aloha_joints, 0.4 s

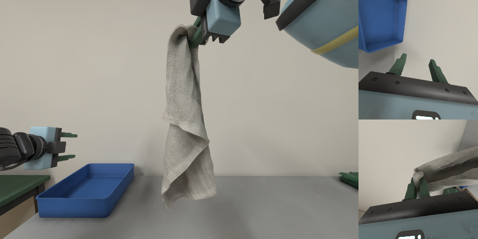R joints 158 13 -54 72 57 -81 129, 586 -35 624, 92 33 -20, -19 -7 -98, 8. L joints 153 62 -104 99 -132 44 -31, 704 373 328, 97 0 -25, 25 0 97, 59. Torso joints 302. Base. Head 0 6. Camera 238 0 467, 100 0 -10, 0 -100 0
[2.672, 1.076, -1.813, 1.727, -2.297, 0.769, -0.548, 0.54, 2.750, 0.222, -0.947, 1.260, 0.992, -1.414, 2.248, 0.08, 0.302, 0.000, 0.000, 0.000, -0.001, 0.100]

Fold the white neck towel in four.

[2.672, 1.076, -1.813, 1.727, -2.296, 0.769, -0.548, 0.54, 2.750, 0.222, -0.947, 1.260, 0.991, -1.413, 2.252, 0.04, 0.302, 0.000, 0.000, 0.000, -0.001, 0.101]
